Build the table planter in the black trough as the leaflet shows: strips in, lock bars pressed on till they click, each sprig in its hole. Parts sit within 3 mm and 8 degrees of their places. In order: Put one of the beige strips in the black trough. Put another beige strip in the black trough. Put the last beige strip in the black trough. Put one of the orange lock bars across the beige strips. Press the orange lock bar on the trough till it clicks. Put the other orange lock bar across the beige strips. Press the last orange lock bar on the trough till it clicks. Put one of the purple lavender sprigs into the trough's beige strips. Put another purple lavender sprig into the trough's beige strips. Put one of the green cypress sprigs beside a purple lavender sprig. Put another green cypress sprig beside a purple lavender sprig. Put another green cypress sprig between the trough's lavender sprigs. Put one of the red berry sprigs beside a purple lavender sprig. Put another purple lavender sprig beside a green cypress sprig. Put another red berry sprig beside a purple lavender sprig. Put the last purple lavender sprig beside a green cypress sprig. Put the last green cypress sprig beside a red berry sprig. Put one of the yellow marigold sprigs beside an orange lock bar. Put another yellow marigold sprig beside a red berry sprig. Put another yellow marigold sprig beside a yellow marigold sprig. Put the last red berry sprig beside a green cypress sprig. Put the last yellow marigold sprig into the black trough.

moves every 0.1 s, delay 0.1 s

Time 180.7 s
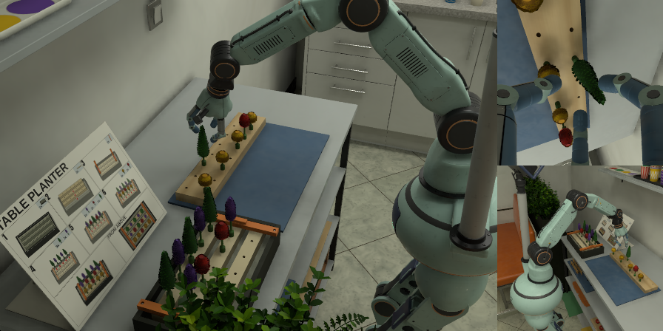C536 R466699572478594525450467580046t500469646i527515647m474516647e556599543

R495504508
hold
hold
hold
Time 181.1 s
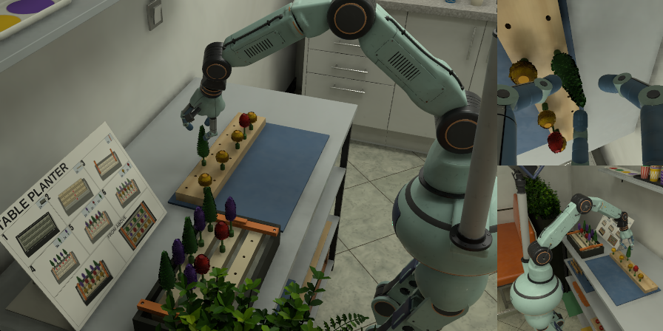C536 R462702579478594527454466582046t500469646i527515647m474516647e552604545

hold
R500512499500501500500
R501523499
R501527499
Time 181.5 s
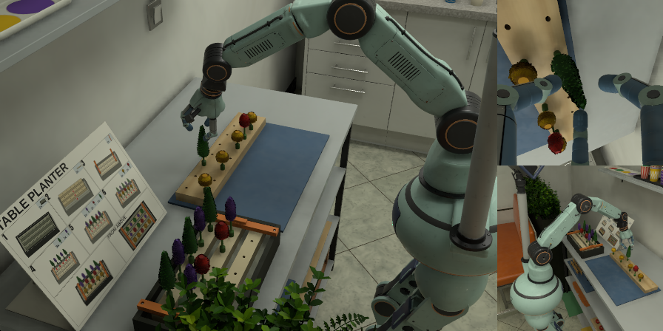C536 R462704579478594527455466582046t500469646i527515647m474516647e552604545

R500522500
R500513500
R500504500
hold
